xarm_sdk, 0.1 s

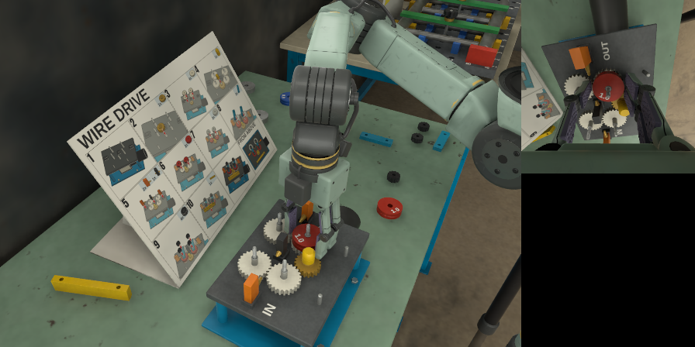R 476 249 935, 0 0 -100, -98 17 0, 54. Base. Camera 299 706 1467, 38 -66 -65, -87 -49 0
arm.set_servo_cartesian([475.6, 249.2, 934.9, -180.0, 0.1, -100.1])
arm.set_gripper_position(384)
base.move(0.0, 0.0, 0.0)

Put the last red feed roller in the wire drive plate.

arm.set_servo_cartesian([475.6, 249.2, 946.9, -180.0, 0.1, -100.1])
arm.set_gripper_position(441)
base.move(-0.2, -0.1, 0.0)
